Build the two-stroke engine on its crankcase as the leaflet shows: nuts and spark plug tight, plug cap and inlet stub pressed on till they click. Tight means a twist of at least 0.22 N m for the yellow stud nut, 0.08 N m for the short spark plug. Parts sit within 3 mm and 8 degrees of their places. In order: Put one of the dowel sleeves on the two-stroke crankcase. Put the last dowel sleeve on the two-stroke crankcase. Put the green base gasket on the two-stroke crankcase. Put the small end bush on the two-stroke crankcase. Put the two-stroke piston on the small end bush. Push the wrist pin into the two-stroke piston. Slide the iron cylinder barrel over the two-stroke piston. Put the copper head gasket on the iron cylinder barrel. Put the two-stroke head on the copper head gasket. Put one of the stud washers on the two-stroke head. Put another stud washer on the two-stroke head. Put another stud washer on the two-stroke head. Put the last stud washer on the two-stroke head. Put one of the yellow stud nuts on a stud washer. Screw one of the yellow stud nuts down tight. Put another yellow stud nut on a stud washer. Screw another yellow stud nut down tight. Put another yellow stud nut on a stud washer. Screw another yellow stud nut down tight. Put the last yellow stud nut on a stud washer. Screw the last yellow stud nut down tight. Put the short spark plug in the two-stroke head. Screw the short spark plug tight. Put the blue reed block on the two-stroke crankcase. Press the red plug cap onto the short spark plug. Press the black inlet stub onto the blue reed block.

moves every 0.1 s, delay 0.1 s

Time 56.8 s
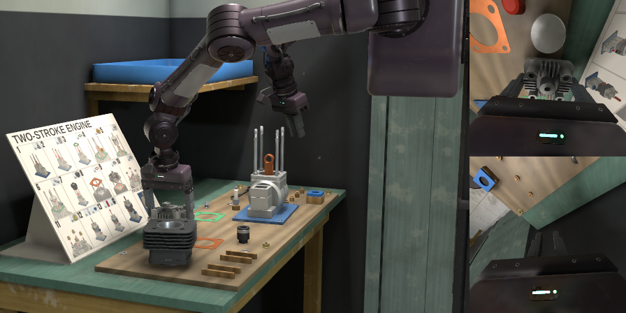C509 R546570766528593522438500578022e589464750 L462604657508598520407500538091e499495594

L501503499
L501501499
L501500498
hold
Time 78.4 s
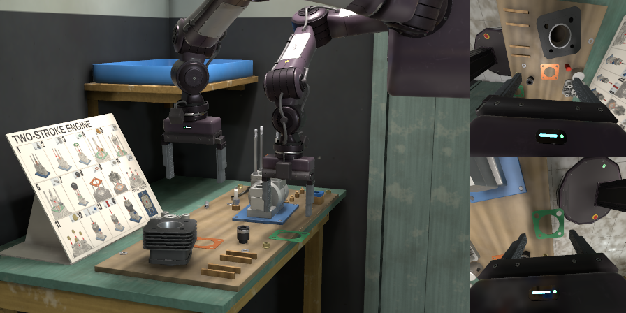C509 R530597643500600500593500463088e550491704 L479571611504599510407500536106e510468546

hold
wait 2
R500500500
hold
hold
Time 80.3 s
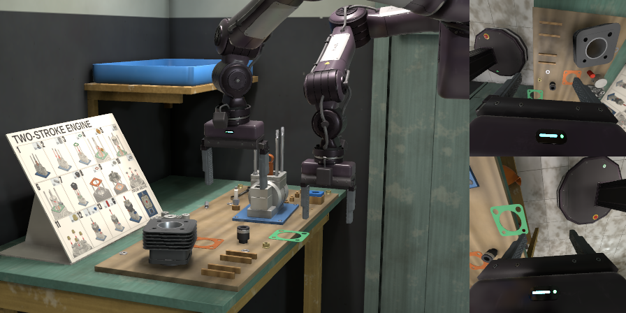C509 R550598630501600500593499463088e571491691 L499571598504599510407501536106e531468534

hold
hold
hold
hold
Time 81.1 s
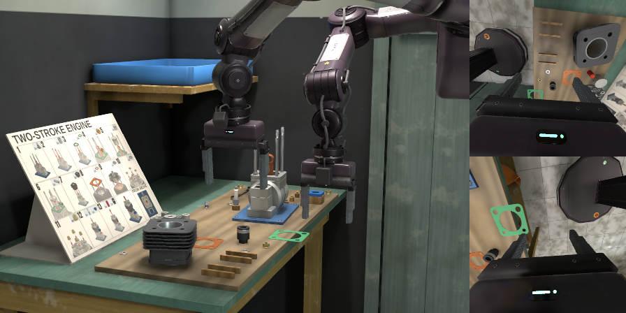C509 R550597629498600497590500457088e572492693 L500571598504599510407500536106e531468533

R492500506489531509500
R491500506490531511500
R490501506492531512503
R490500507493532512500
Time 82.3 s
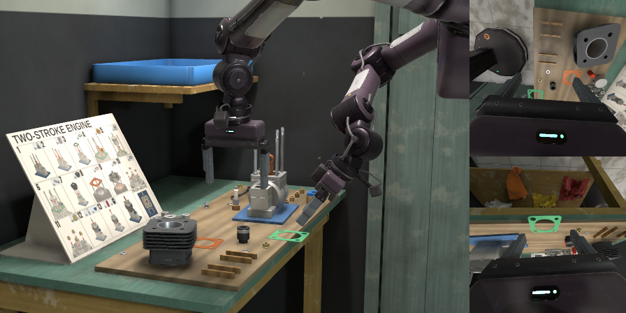C509 R538599640441579517472500404091e590518705 L501571598504599510407500536106e532468533

R499508502
R500505501
R501503500
hold
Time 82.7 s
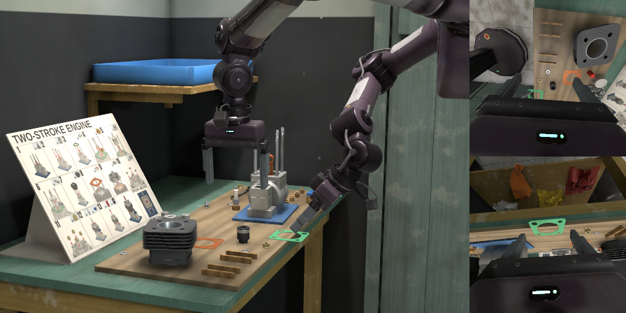C509 R537603641440577523464500407091e589520702 L501571598504599510407500536106e532468533

hold
hold
R498507501
R495514502
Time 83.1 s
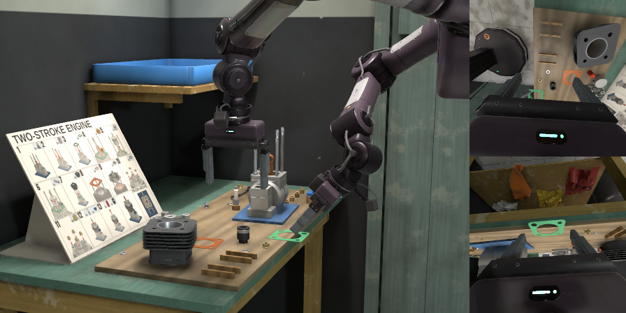C509 R536604641440577523464500407091e589520702 L501571598504599510407500536106e532468533

R495512502500500501500
R498508502
R500504502
R501501501
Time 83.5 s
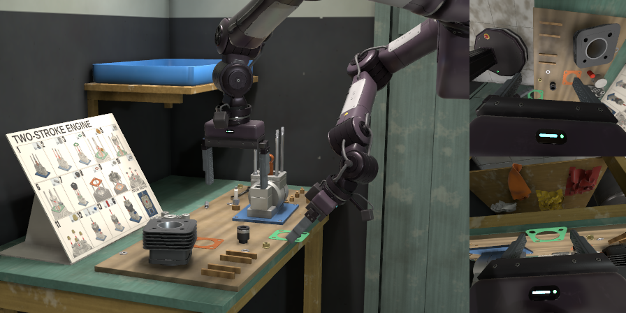C509 R534609642440576523464500407091e586519699 L500571598504599510407500536106e532468533

hold
R501499500500500500497
R501499500500500500496
hold
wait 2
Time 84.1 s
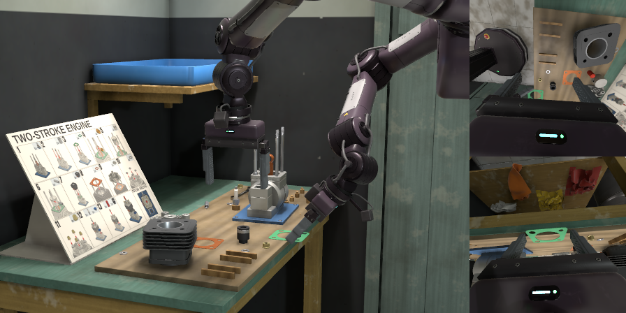C509 R534609642440576523464500407087e586519699 L501571598504599510407500536106e532468533

R501499501500500500497
hold
R502500501500500500497
hold
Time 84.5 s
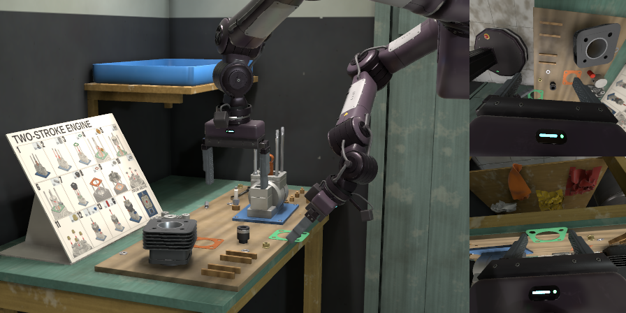C509 R534609642440577523464500407081e586519699 L501571598504599510407500536106e532468533

R501499500500500500497
hold
hold
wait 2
R501493501
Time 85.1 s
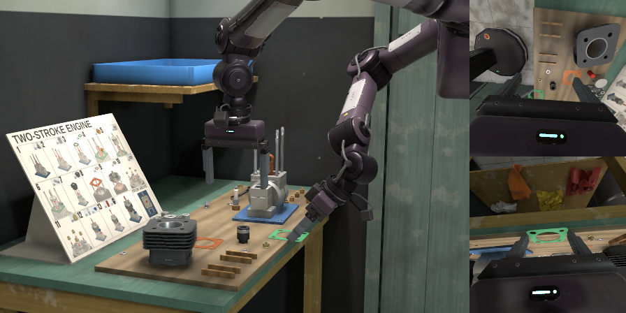C509 R534609642440577523464500407080e586519699 L501571598504599510407500536106e532468533

R501486501
R501478502500498500500e502494508
R500470504500496501500
R497463511500488501500
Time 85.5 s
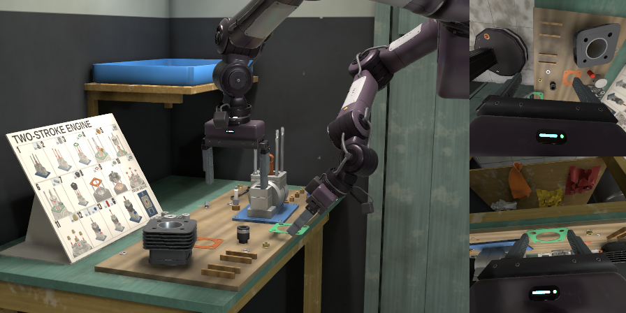C509 R534604642440577522466500406080e587518702 L501571598504599510407500536106e532468533

R495459518500480500500
R494453524500475499500e508424541
R495449527500471499500e528425543
R495447526499470500500e547443544
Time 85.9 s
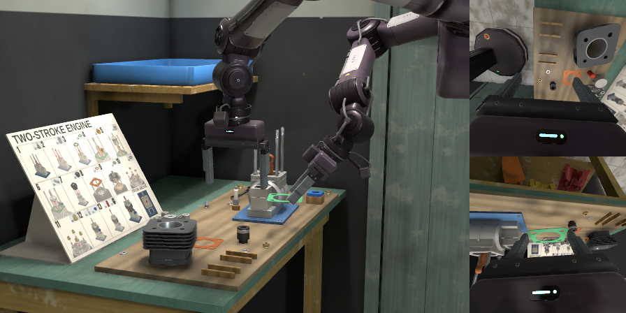C509 R532586649436577505492500400080e588494716 L500571598504599510407500536106e531468533

R495447526499470500500e558462538
R495447527500469500500e557470528
R495449529500469500500
R494457534500469500500
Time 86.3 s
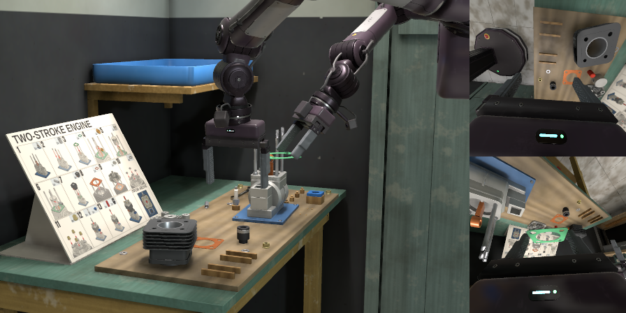C509 R529562661441577476538500407080e612474732 L501571598504599510407500536106e532468532

R493465540499468500500
R492477547499468500500
R492487551500470500500e490496497
R493495548500474500500
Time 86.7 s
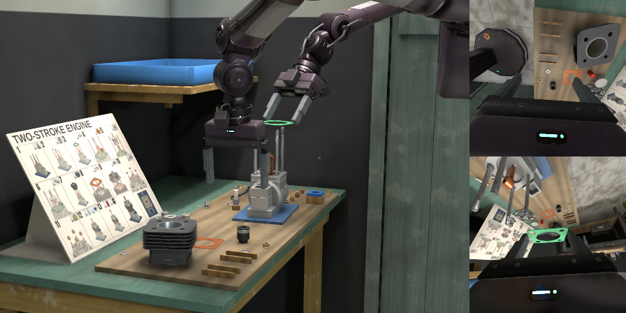C509 R527548676456576453573500431080e624468735 L501571598504599510407500536106e532468533

R494499541500478499500
R495501531500484500500e470499489
R497503521500489500500e476501491
R500509510501494500500e482504493
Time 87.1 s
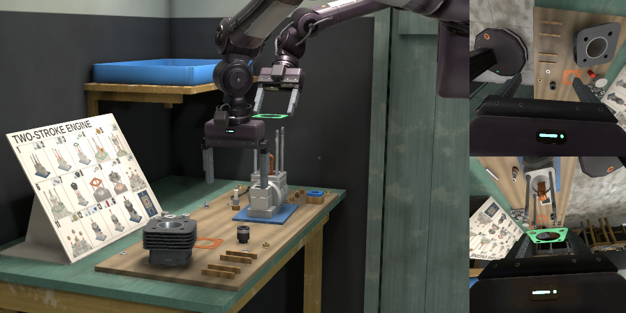C509 R523546698478576439594500465080e615466732 L501571598504599510407500536106e531468533

R501512503501497500500
R502512501
R501509500
R500505499
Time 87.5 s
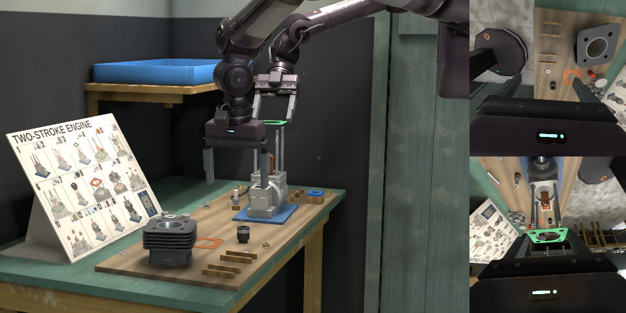C509 R523551701482576438596499471080e610468731 L501571598504599510407500536106e532468532

R501502499
hold
hold
hold
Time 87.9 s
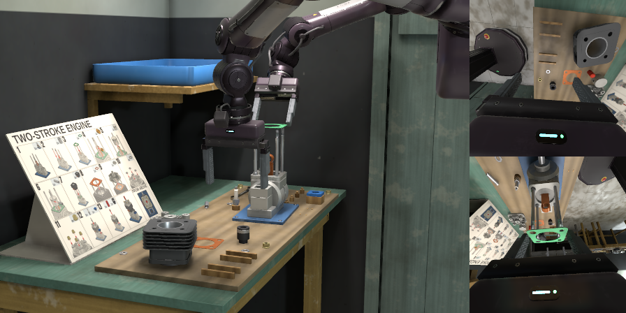C509 R523553701482577438596499471080e610469731 L501571598504599510407500536106e532468532

hold
hold
hold
hold
hold
hold
hold
hold
R501499498
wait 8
R500501499501501500500
R500503499502501500500
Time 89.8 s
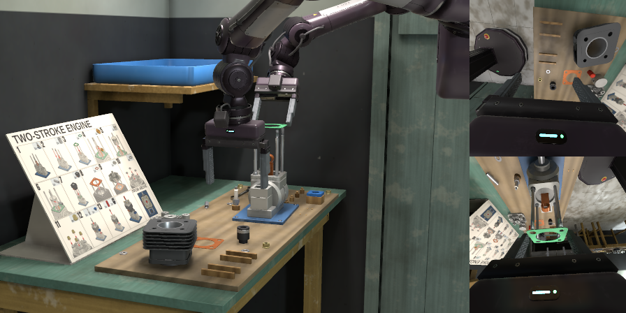C509 R523553700482577438596500471080e610469731 L501571598504599510407500536106e532468532

R501503499
R501503500
R501503500
R501502499
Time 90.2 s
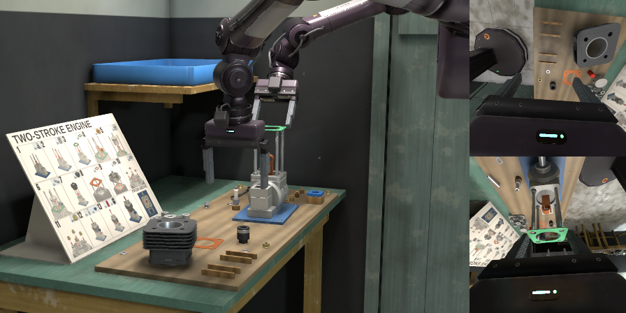C509 R522554700481578440596500470080e610469731 L501571598504599510407500536106e532468532

hold
hold
R501508499
R501516500
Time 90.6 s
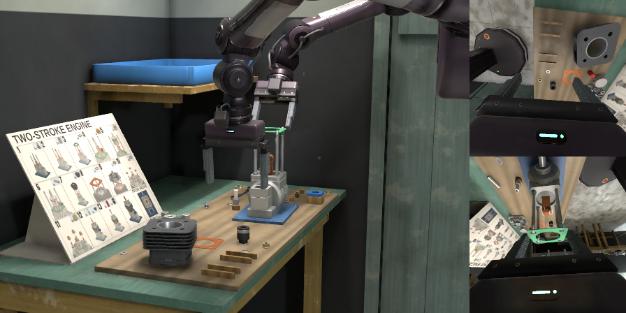C509 R522555700481578440596500470080e609470731 L501571598504599510407500536106e532468532

R501519500
R501519499
R501519499
R501518499
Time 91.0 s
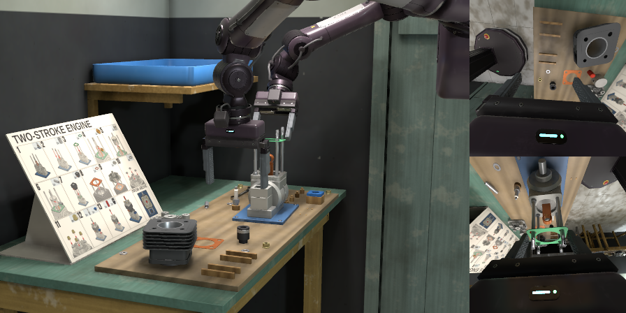C509 R522564700482578440596500470080e607474730 L501571598504599510407500536106e532468532

R501518499
R501519499
R501518499
R501518499
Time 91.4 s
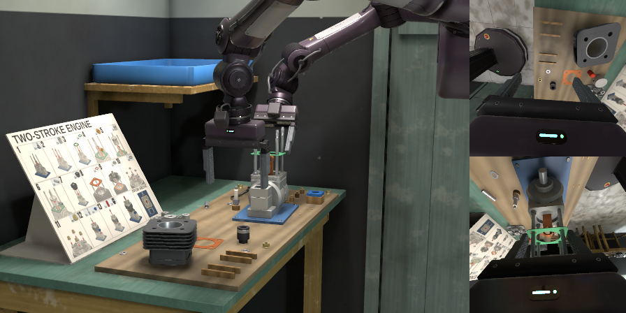C509 R522572700482578440596500471080e605478729 L501571598504599510407500536106e532468532

R501517500
R502516500
R501512499
R501508499
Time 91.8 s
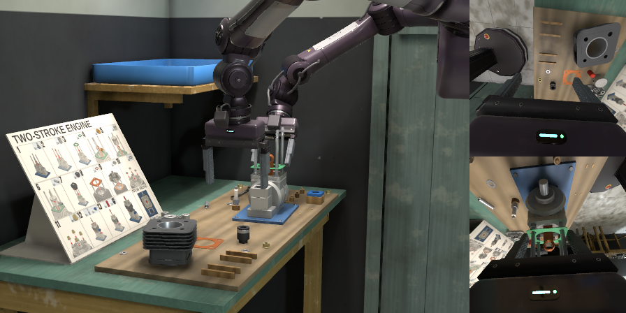C509 R522580700481577440596500470080e603483728 L501571598504599510407500536106e532468532

R501503500
hold
hold
R501499499500500500508
hold
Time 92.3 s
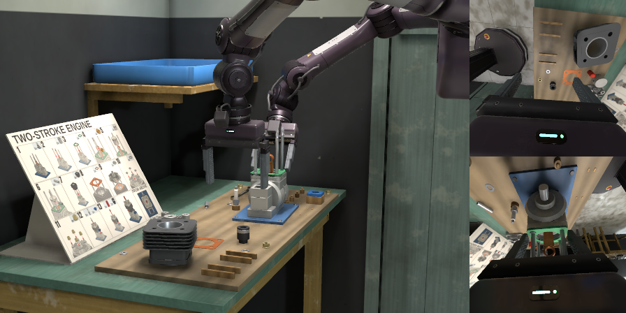C509 R522583700481578440596500470080e602484728 L501571598504599510407500536106e532468532

hold
hold
hold
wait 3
R504491506
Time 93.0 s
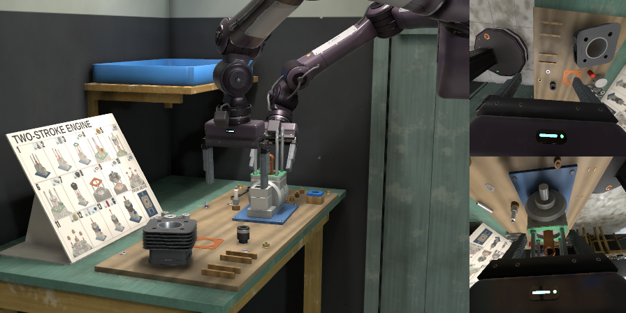C509 R522583700481578440596500470088e602484728 L501571598504599510407500536106e532468532

R506483513500501500494
R507483518501506500500
R507488520503512499486
R506494518504515499500
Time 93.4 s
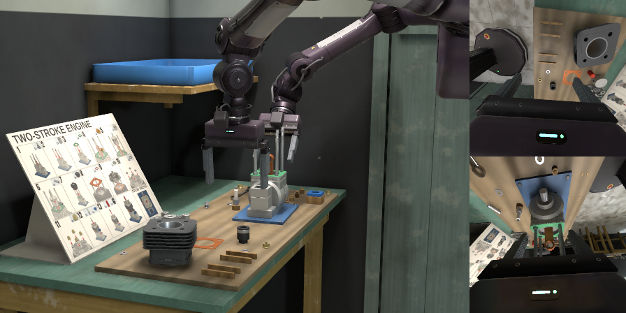C509 R524577707478578442593500464076e606481730 L501571598504599510407500536106e532468532

R506500516504516498488
R507508519505522497500
R508514522506529496490
R509520523505532495500
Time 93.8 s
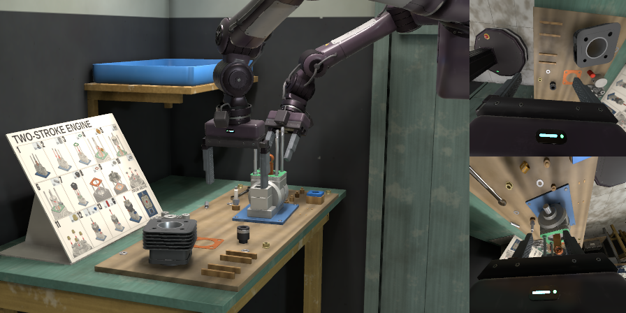C509 R527579716465583457578500437055e617481734 L501571598504599510407500536106e532468532

R509522523505532494489
R509523522505532493500
R509523522504532493490
R510523522502532493500e492509498
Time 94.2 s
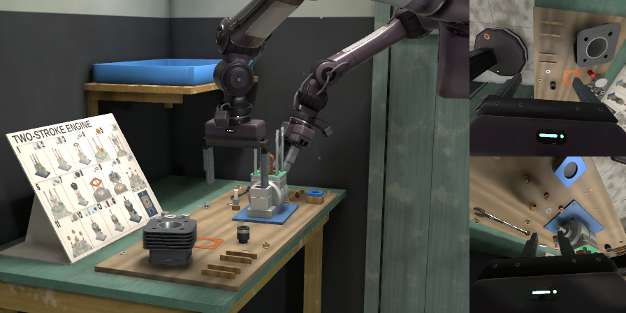C509 R530588725459589480544500410040e623485736 L501571598504599510407500536106e532468533

R510523520502530493497e487507496
R507522513501521495500
R504520506501511497500
R502515502501505499500
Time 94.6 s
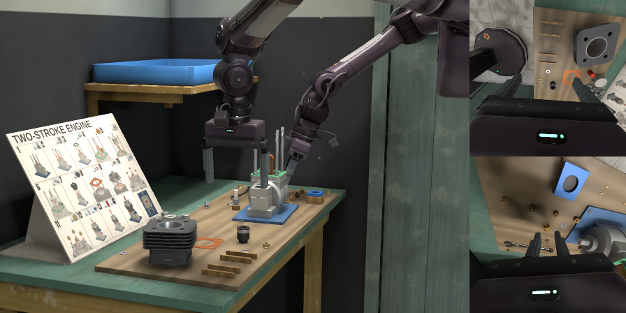C509 R534600734464593500501500400027e620488735 L501571598504599510407500536106e531468533

R500509500
R500504499
R500501499
R501500499
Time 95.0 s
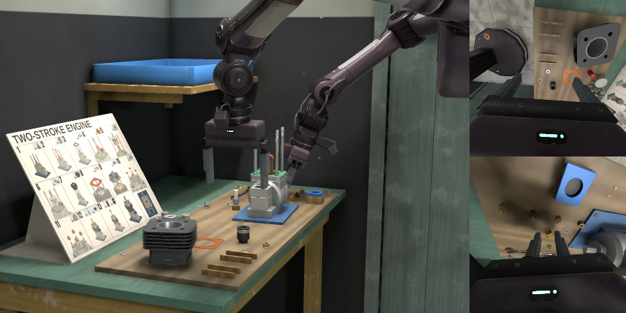C509 R534604734464593501498501400027e618491734 L501571598504599510407500536106e532468533

hold
hold
R499506498500502500500
R498513498499504500500
R498512498
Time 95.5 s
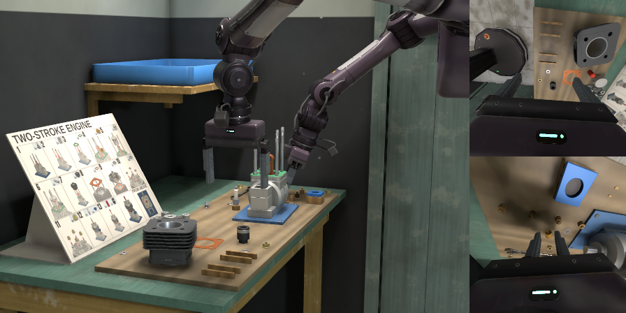C509 R533605734464593502497500400027e617492734 L501571598504599510407500536106e532468533

R498507499500501500500
R500503500
hold
hold
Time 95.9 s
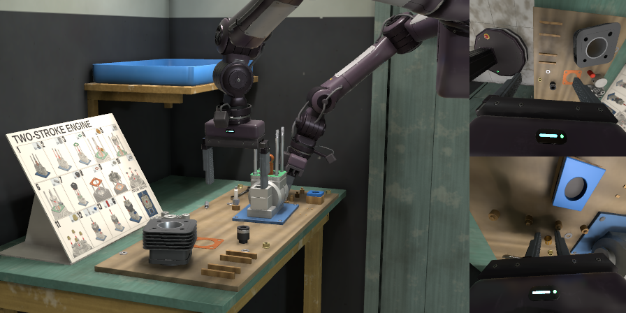C509 R532610734465593502494500400027e615494732 L501571598504599510407500536106e531468533

R501499499500500500494
hold
R501499499500500500494
hold
R501499499501500500494
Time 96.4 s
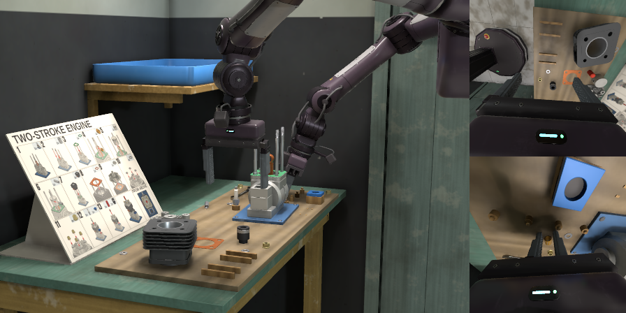C509 R532610734465593502494500400021e615494732 L501571598504599510407500536106e532468533

hold
R500499499500500500494
hold
R501499499500500500494
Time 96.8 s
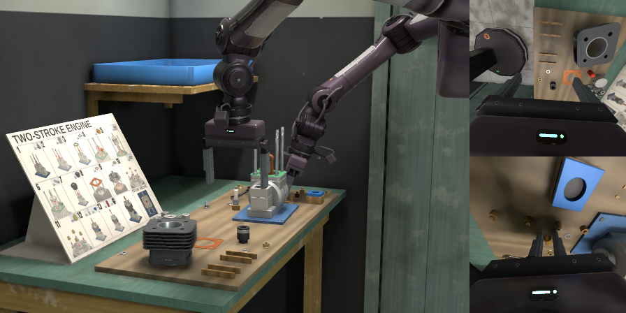C509 R532610734465594502494500400015e615494732 L501571598504599510407500536106e532468533

hold
hold
hold
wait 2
R501489500
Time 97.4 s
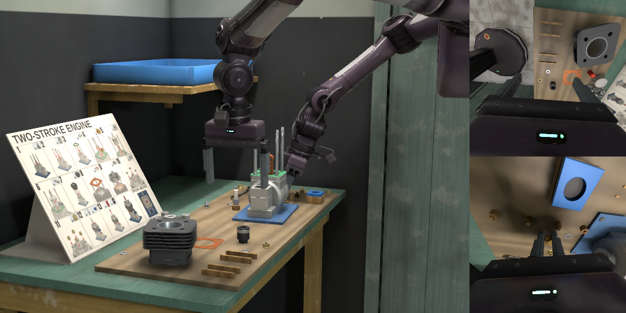C509 R532610734465594502494500400015e615494732 L501571598504599510407500536106e532468533

R500478498500498501500
R498472492500489501500
R497472487500479500500
R495473483500471499500
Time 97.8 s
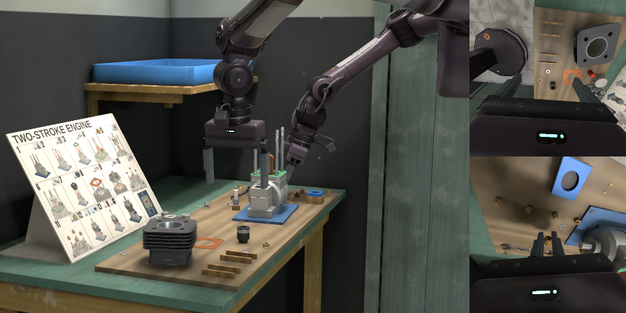C509 R532600732464593498506500400015e618490734 L501571598504599510407500536106e532468533

R495474481500467499500
R495475480500466500500
R495475480499466500500
R496475480500466500500
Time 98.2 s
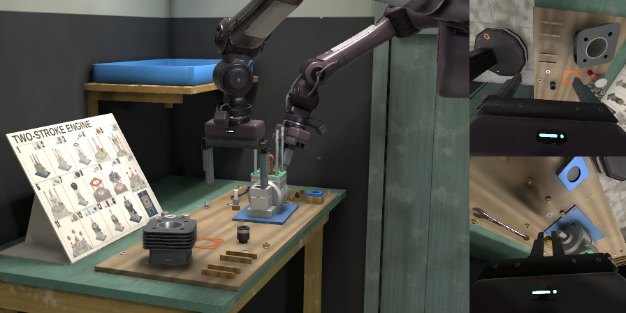C509 R529589724470593481554500416015e616484734 L501571598504599510407500536106e531468533

R496474480500466500500
R496475480500467499500
R496477481500469500500
R496484480500477500500
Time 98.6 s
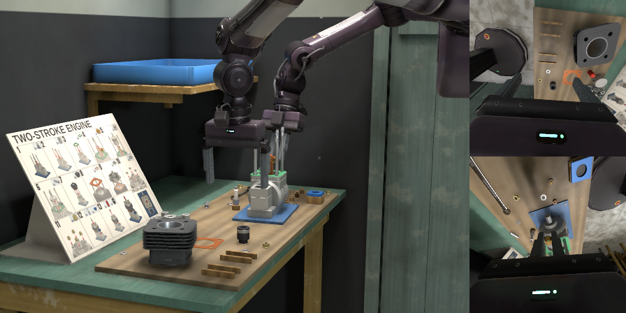C509 R527578715483593468588500453015e608477731 L501571598504599510407500536106e532468533

R496492481500486500500
R496497483500493500500
R497500486
R498501488
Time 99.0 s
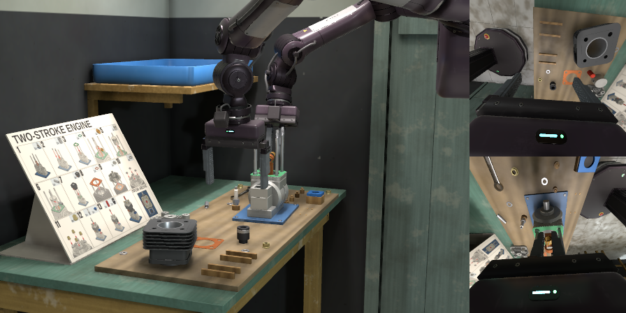C509 R524575708490593466596500471015e601473727 L501571598504599510407500536106e532468533

R499501492
R500500495
R501500496
R501500498
